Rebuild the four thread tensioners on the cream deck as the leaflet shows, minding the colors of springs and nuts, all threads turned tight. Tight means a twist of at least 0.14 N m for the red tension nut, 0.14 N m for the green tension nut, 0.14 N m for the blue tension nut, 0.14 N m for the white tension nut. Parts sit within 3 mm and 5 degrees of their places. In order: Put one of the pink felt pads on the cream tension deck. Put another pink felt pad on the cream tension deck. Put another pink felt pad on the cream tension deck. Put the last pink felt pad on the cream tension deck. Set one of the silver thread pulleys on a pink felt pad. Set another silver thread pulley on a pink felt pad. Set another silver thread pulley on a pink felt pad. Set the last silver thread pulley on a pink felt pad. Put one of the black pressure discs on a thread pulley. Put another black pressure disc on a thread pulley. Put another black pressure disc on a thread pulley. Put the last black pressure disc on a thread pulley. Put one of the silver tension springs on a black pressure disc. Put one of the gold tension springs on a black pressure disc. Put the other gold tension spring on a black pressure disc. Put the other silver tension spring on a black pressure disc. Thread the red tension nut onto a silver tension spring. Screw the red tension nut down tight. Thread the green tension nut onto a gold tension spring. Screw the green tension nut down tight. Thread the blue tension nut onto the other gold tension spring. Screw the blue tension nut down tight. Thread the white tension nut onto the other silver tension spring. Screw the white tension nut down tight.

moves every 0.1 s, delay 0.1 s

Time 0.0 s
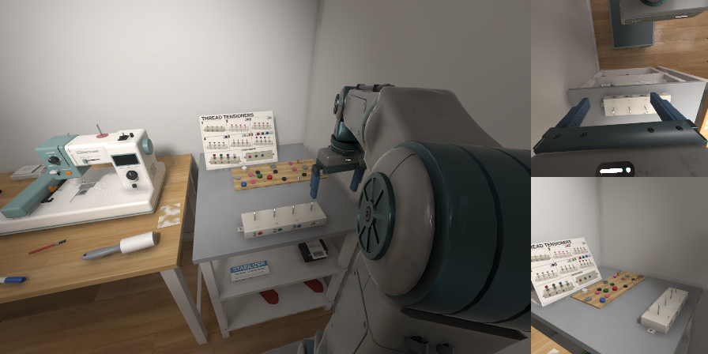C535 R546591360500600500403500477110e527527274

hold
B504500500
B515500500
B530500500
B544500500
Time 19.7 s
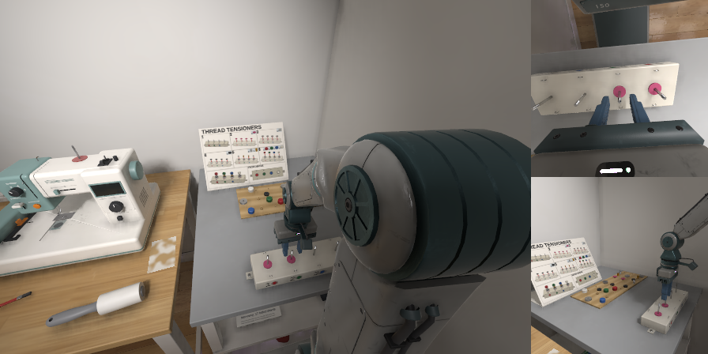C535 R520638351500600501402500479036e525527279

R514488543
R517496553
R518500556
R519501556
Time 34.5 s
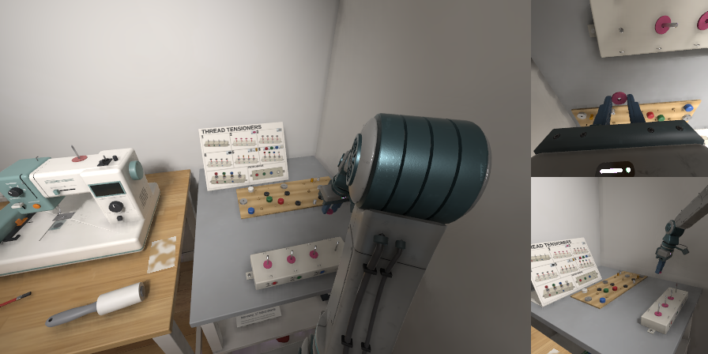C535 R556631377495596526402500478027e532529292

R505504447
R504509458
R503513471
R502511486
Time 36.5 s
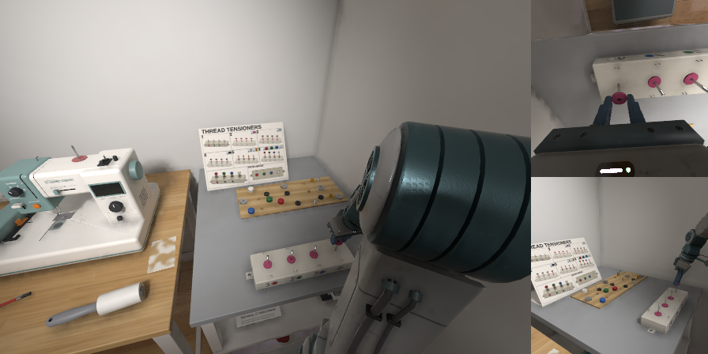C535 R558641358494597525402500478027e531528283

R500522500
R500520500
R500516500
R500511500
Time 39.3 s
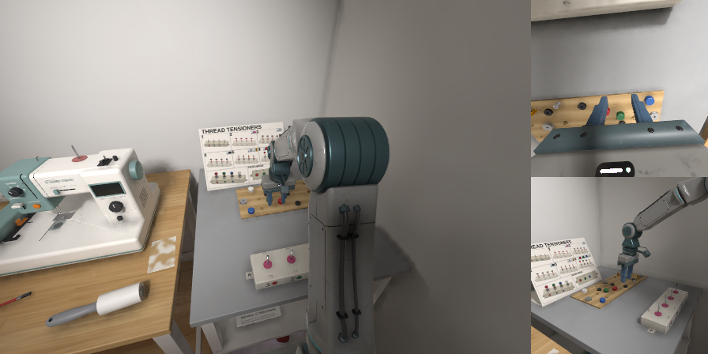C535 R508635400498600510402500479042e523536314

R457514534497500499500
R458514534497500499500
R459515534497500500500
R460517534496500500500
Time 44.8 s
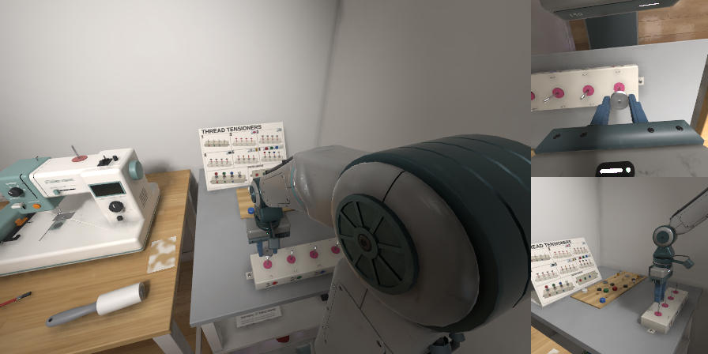C535 R501635345500600500402500479033e524527276

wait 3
R500505500
R500511500
R500512500
R500509500
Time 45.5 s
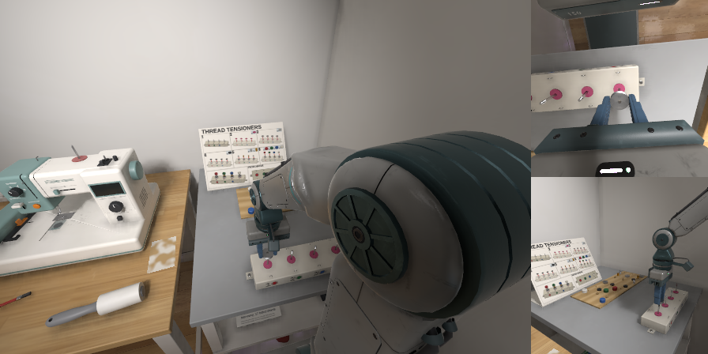C535 R501638345500600500402500479033e524527278

hold
R500502500
hold
hold
R500512500
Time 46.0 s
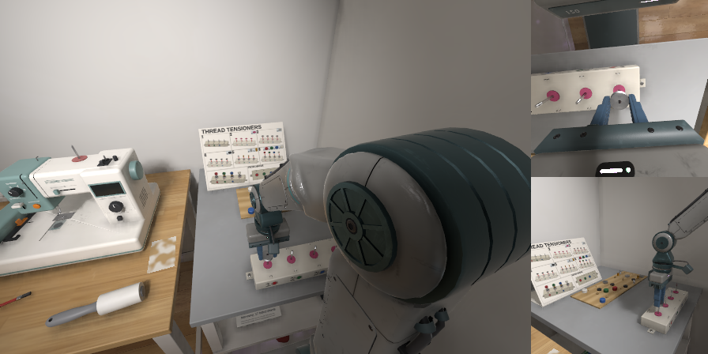C535 R501640345500600500402500479033e523527279

R500523500
R500526500
R500519500
R500510500
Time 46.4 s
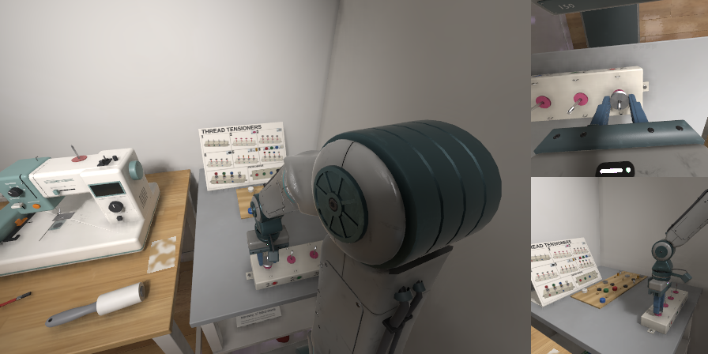C535 R501649345500600500402500479033e522528286

R500504500500500500510
hold
hold
hold
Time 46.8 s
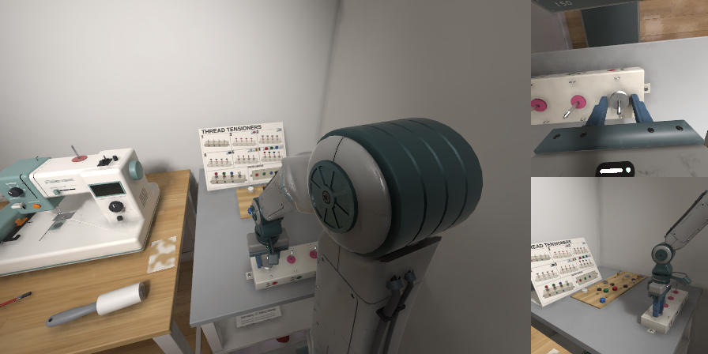C535 R501650345500600500402500479043e521528287

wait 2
R501482500
R501466501
R501461506500499500500
R503470515500498500500
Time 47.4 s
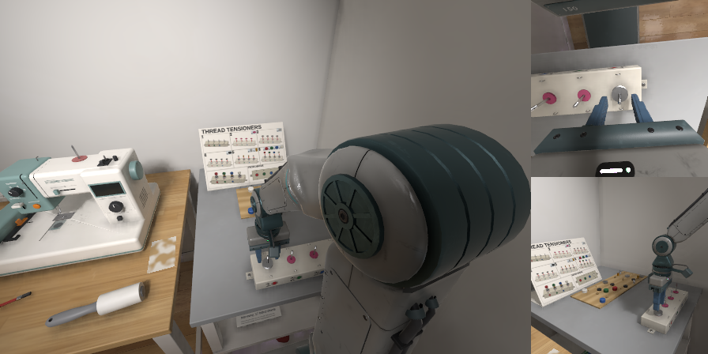C535 R501639346500600500402500478043e523527280

R506480532500495500500
R509488545501492501500
R510495554501491501500
R511498557501490501500
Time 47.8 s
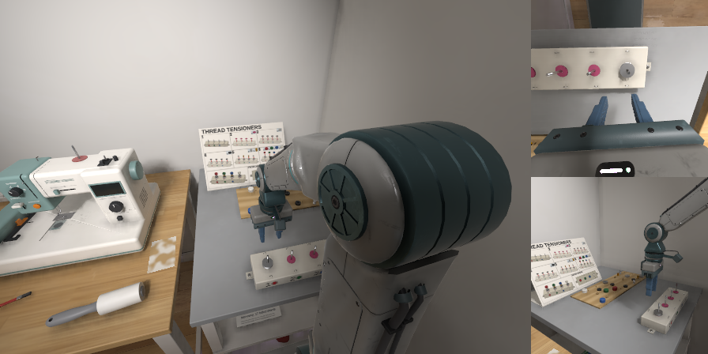C535 R504633362499600501405500469043e522528288

R511499557501489500500
R511500557502489500500
R511500557502490501500
R511501557502490501500
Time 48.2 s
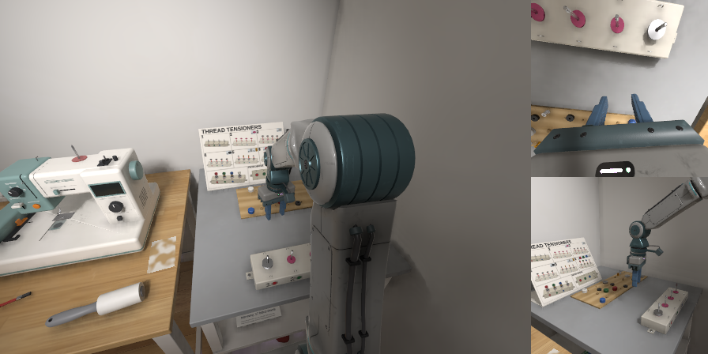C535 R509633386499600502411500455043e522533307

R511502557502490501500
R510505556502489501500
R510508556502489501500
R511511556502490501500
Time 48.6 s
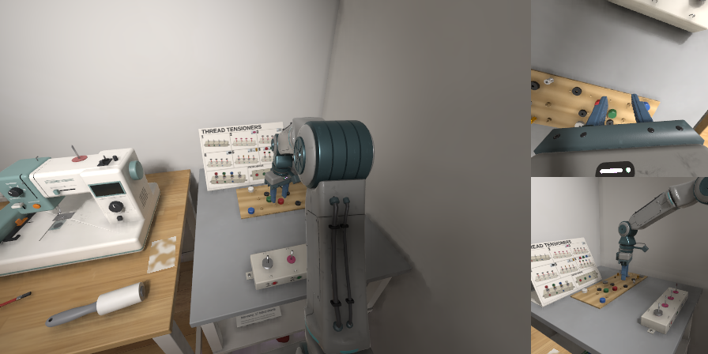C535 R514635409497600503419499442043e523543325

R511513556502490501500
R511514555502490501500
R510515555502490501500
R510515555502490501500
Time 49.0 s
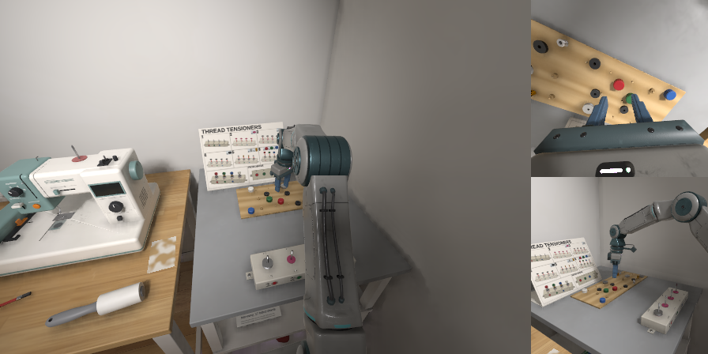C535 R518639429495600504427499432043e525554339

R510515553502490501500
R510517549502491501500
R508520539501493501500
R506522529501495500500
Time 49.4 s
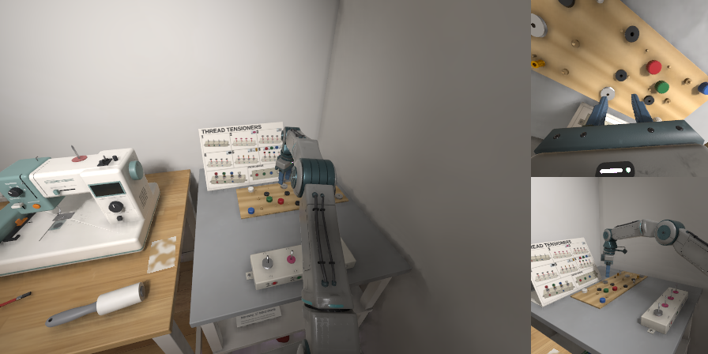C535 R523647451493600505437499422043e528583360

R503515516
R501506507
R500500501
hold
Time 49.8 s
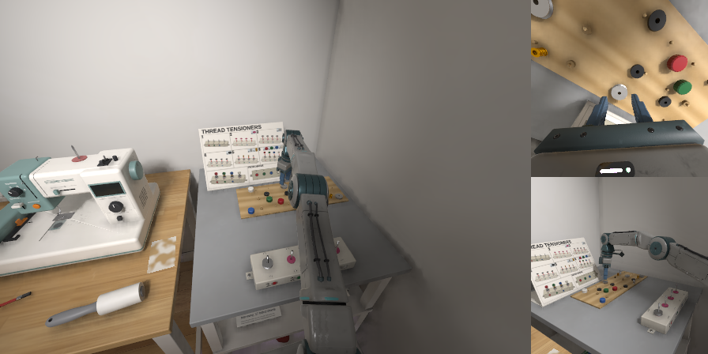C535 R523651455494600505439500421043e528593364

hold
hold
hold
R500509500
R500517499
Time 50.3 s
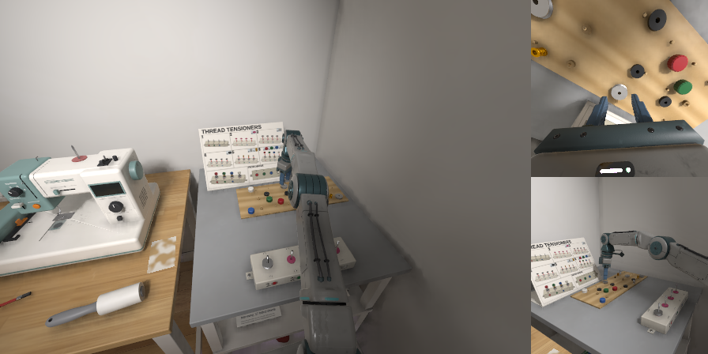C535 R523651455494600505439500421043e528592364

R500520499
R500514500
R500508500
hold
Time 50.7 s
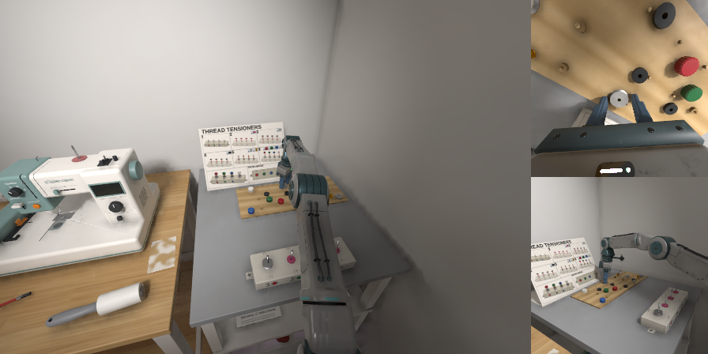C535 R523658455494600505439500421043e528593364

R500500500
hold
R500500500500500500460
R500500500500500500460
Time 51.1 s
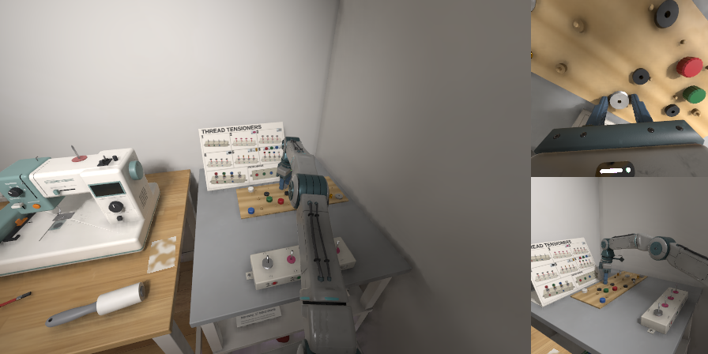C535 R523659455494600505439500421032e528593364

R500500500500500500468
hold
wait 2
R500489500
R500479499
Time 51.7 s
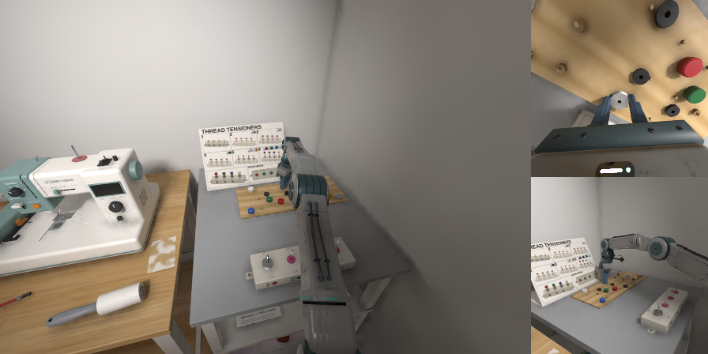C535 R523659455494600505439500421032e528593364

R500471494
R499472486
R499474472
R498477460
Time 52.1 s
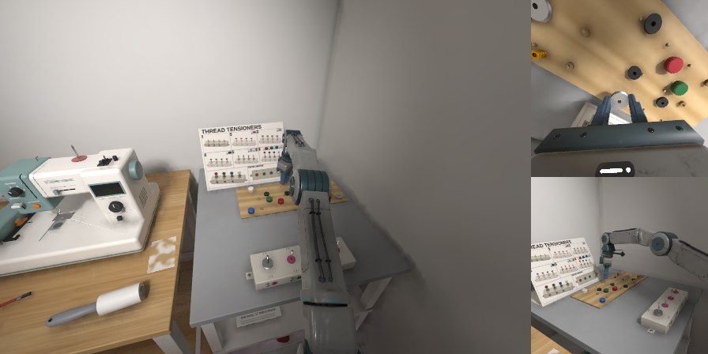C535 R523649452494600505439500421032e528586361

R498479451
R499481448
R499484447
R498485446
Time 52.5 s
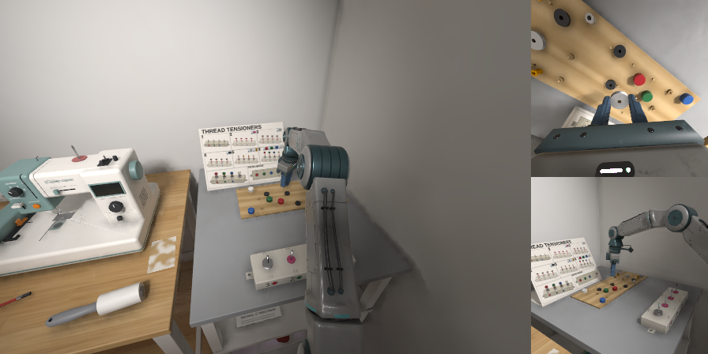C535 R523641434493600506439501421032e530560345

R498485446
R498485446
R499488447
R499491446
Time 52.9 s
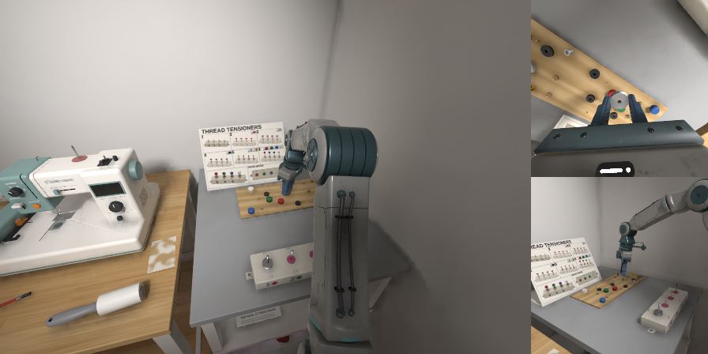C535 R522634410493600506439501421032e529541322

R499494446
R499496445
R499498445
R499498445
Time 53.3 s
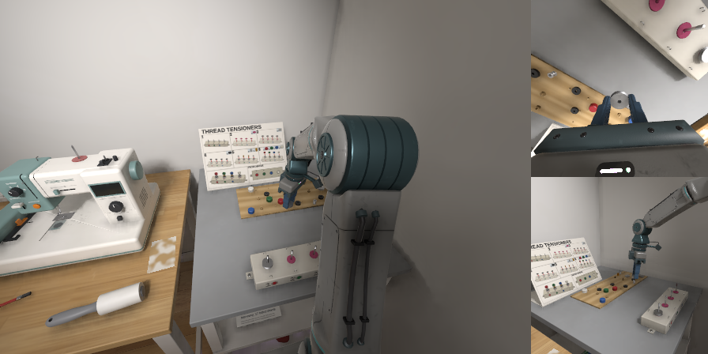C535 R521631390493600506439500421032e528534308

R499498445
R499499445
R499501447499499499500
R499503449
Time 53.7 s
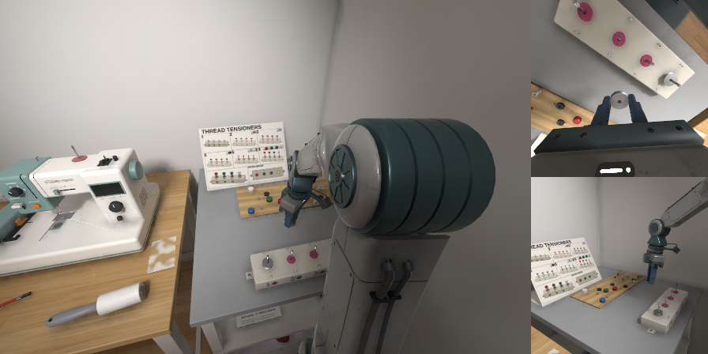C535 R520631365493600506439500421032e526528283

R499508459
R499512471
R500511485
hold
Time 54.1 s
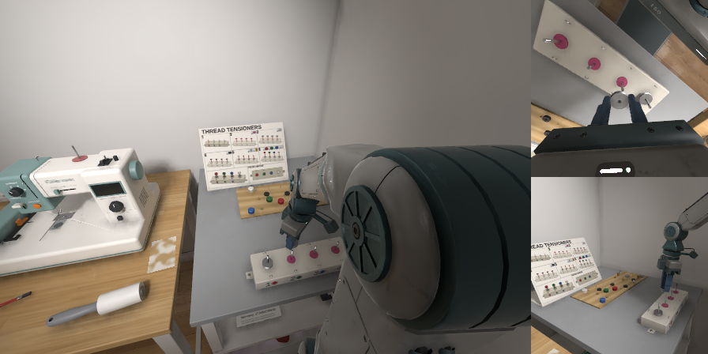C535 R520634350493600505439500420032e524527273

hold
hold
hold
hold
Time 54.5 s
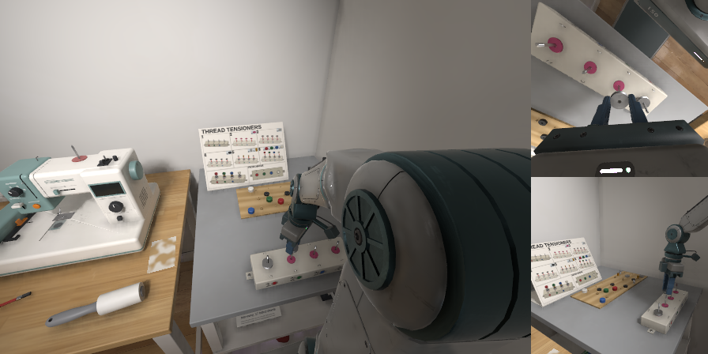C535 R520635349493600505439500420032e524527273

hold
R500505501
R500511501
R500512500
R500509500
hold
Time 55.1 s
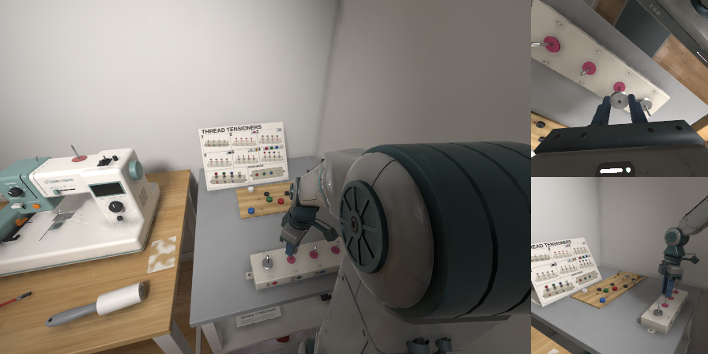C535 R520639349493600505439500420031e525527276

R500502500
hold
hold
R500512500
R500523500
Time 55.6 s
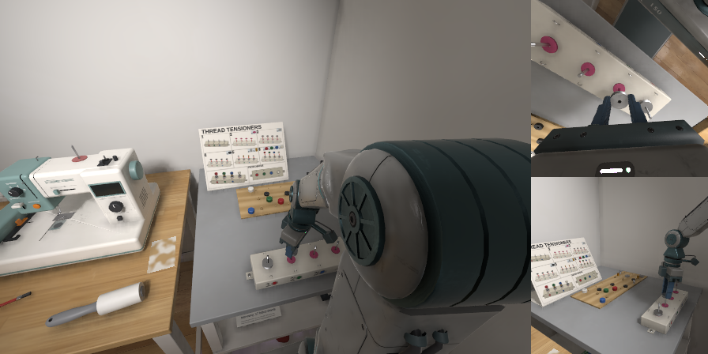C535 R520640349493600505439500420031e525527278

R500526501
R500519500
R500510500
R500504500500500500511
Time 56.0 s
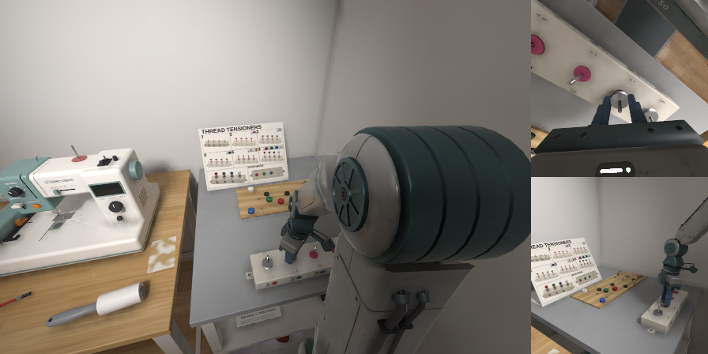C535 R520649349493600505439500420031e526528285

hold
hold
hold
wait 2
R500482500
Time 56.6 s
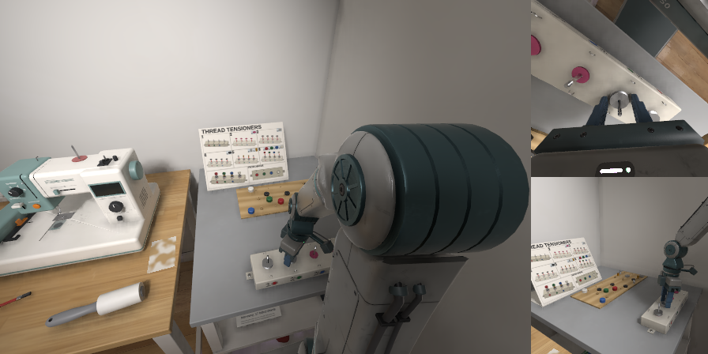C535 R520649349493600505439500420042e526528285

R501465501500501500500
R505461505501502500500
R510470512500504500500
R517481524499510500500
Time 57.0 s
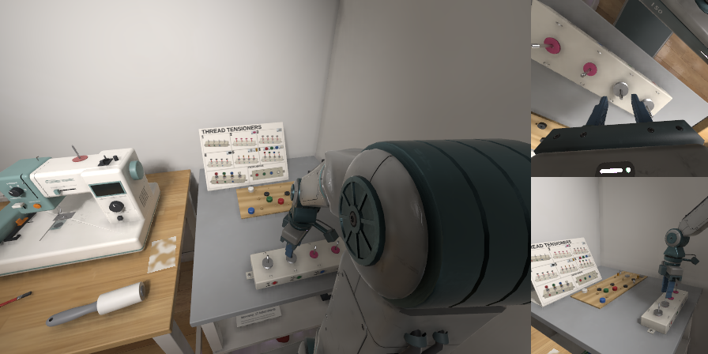C535 R521637351493600506438500422042e525527277

R523489532499516499500
R526495536499519499500
R527498536499520499500
R527499536500520500500
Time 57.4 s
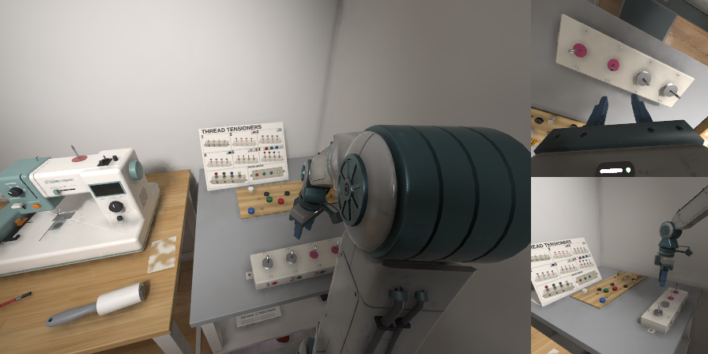C535 R531633363495600505422500437042e527528283

R528500537500520500500
R528500536499520499500
R527500536499520499500
R527500536500520500500
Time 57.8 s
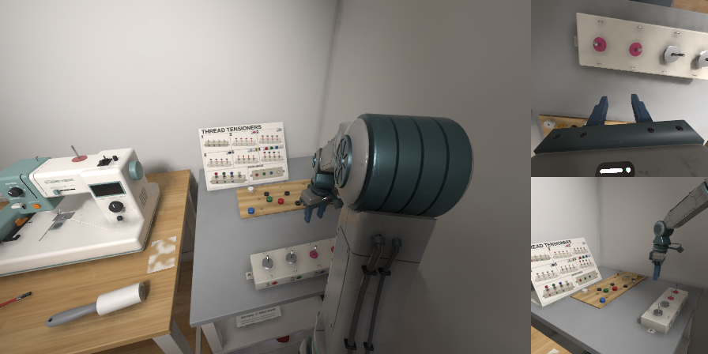C535 R543633380498600505406500465042e531531301

R527501536500520500500
R527502536499520500500e513514533
R526504536499520500500
R528507535499520500500
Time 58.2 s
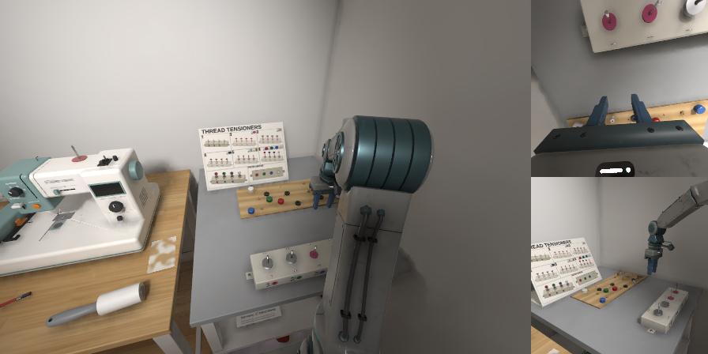C535 R555634394499600504400500493042e536537315

R527509535499520500500
R526511535499520500500
R526511535500520500500
R526511534500520500500
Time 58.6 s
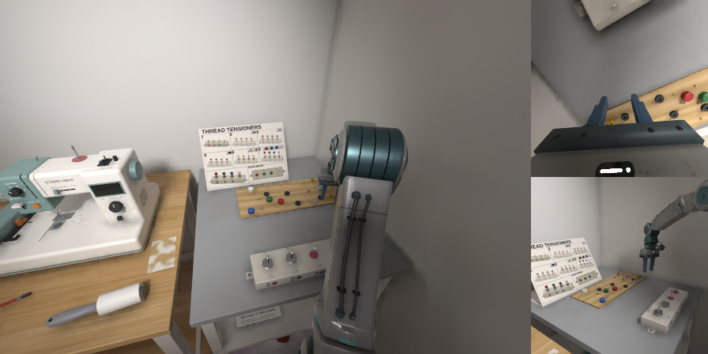C535 R564637407500600502402500518042e539544326

R526511534499520500500
R526512534499520500500
R526513535499520500500
R526514534500520501500
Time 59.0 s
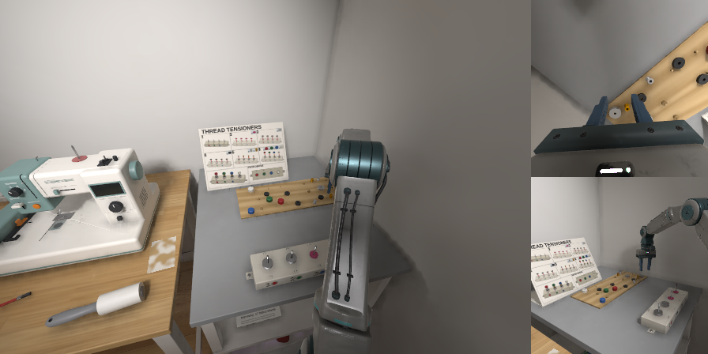C535 R577642422501600500413500549042e545560343

R525516533500520501500
R522520527500515500500
R515521520500509500500
R509514511500505500500
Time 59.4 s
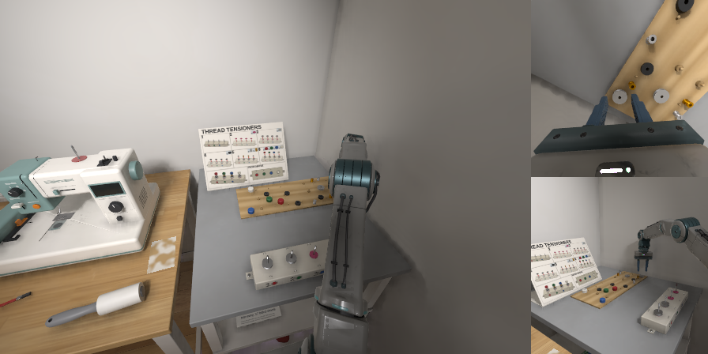C535 R585649433500600500424500566042e550574352

R503505504
hold
hold
R500500500
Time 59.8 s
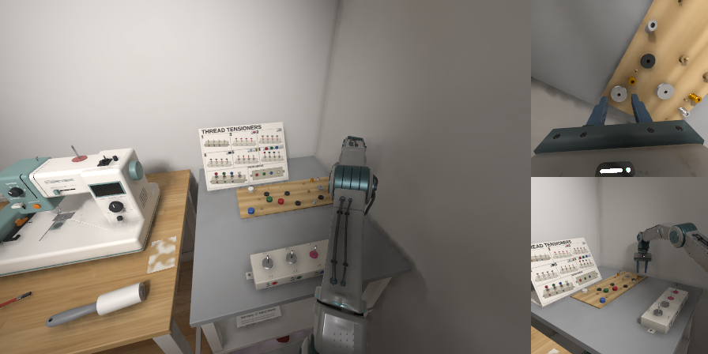C535 R586652435500600500427500568042e551580355

hold
hold
R500509499
R500517499
R500519500
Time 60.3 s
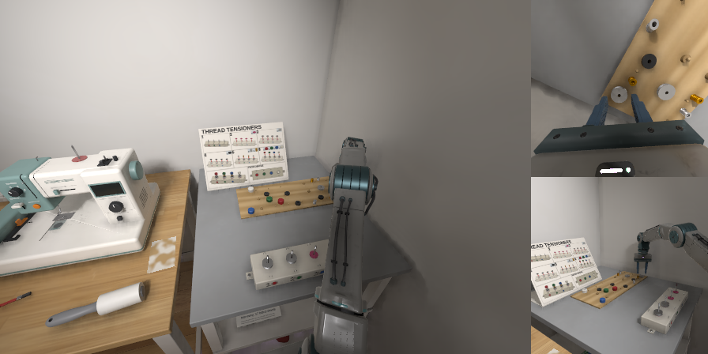C535 R586654434500600500427500568042e551580355

R500515501
R500509500
hold
hold
